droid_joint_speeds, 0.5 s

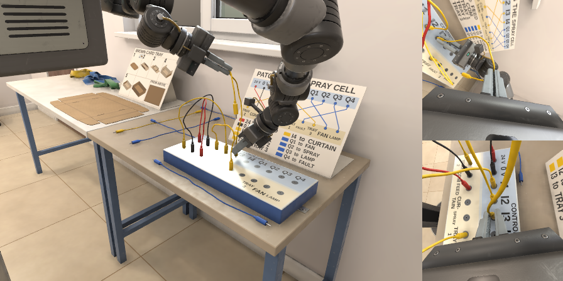R joints 72 17 -118 58 -25 32 45, 571 -78 815, -11 63 -77, 99 17 0, 11. L joints 79 9 -94 119 -58 -69 46, 510 -75 1070, 72 -48 -49, 35 -36 87, 2. Torso joints 830. Base. Camera -83 -600 1208, 66 64 -40, 70 -71 1

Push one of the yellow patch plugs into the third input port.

[-0.04, -0.03, -0.01, -0.08, 0.01, 0.03, -0.02, 1.00, 0.00, 0.01, -0.01, 0.00, 0.02, 0.01, -0.02, 1.00, -0.001, 0.000, 0.000, 0.000]
